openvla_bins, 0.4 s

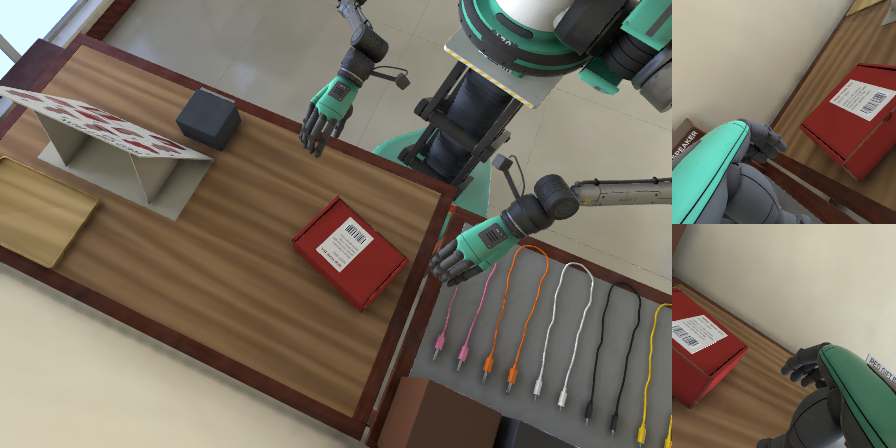R -20 -186 919, -26 63 73, -50 57 -66, 76, tips 15 1 124, 21 92 126, 4 92 125, -13 92 122, -27 93 108. L 234 65 815, -18 42 89, 84 -40 36, 75, tips 15 -2 124, 21 -91 125, 4 -92 125, -12 -92 122, -28 -94 108. Base. Camera 975, 3 -33 -94

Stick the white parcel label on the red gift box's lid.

done
